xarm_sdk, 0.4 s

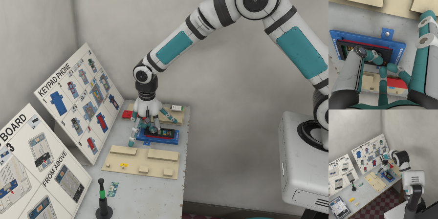R 614 -76 784, -3 -8 -100, 83 -56 2, 14, tips 0 -15 132, 104 -34 137, 10 13 132, -9 12 133, -103 -34 138. Camera 332 740 1439, 22 -81 -55, -95 -29 5
arm.set_servo_cartesian([614.4, -76.0, 784.2, 179.0, 4.6, 56.1])
arm.set_gripper_position(77)
arm.move_thumb(0.0, -14.6, 131.7)
arm.move_index(103.6, -33.9, 136.9)
arm.move_middle(9.6, 12.7, 131.8)
arm.move_ring(-9.0, 12.0, 132.5)
arm.move_little(-102.8, -34.0, 137.8)

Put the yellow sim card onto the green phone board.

arm.set_servo_cartesian([616.8, -42.1, 807.7, 175.8, 1.1, 65.4])
arm.set_gripper_position(176)
arm.move_thumb(0.0, -24.3, 132.9)
arm.move_index(111.7, -36.5, 130.0)
arm.move_middle(14.7, 19.9, 132.7)
arm.move_ring(-14.3, 19.2, 132.5)
arm.move_little(-111.4, -36.1, 130.9)
